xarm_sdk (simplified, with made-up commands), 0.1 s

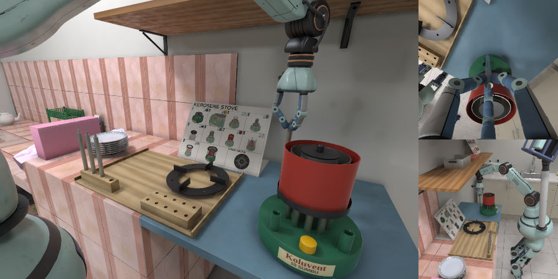R 525 -309 275, 0 1 -100, 8 -100 -1, 9, tips 0 -11 146, 11 7 146, -11 7 146. Base. Camera -50 -365 406, 83 45 -32, 48 -88 1
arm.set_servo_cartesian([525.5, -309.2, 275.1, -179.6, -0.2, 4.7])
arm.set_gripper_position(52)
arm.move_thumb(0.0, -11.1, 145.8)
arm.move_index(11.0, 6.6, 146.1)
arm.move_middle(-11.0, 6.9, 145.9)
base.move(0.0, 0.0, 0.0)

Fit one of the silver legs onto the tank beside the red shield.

arm.set_servo_cartesian([530.3, -362.7, 280.1, -180.0, 0.1, -1.3])
arm.set_gripper_position(0)
arm.move_thumb(0.0, -3.2, 141.8)
arm.move_index(-2.9, 0.4, 138.2)
arm.move_middle(1.9, 1.7, 138.9)
base.move(-0.1, 0.2, 0.0)
